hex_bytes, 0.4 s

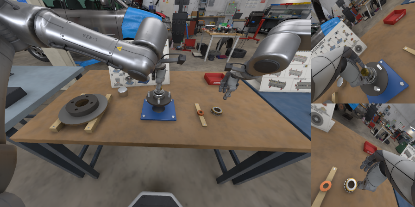R 325 296 400, 0 100 0, 29 0 96, 42, tips 14 22 134, 26 80 135, 7 80 135, -11 43 71. L 18 264 410, -1 100 0, -15 0 -99, 19, tips 15 -26 134, 17 -75 135, 7 -47 80, -11 -44 71. Base. Camera 415, 0 67 74, 100 0 0

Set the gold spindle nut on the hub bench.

8057FF7FF8008008009838008008008008008008008008008008008007FB7FF7F17FE7F0BE4D20800800800800800800800800800800800800800800800
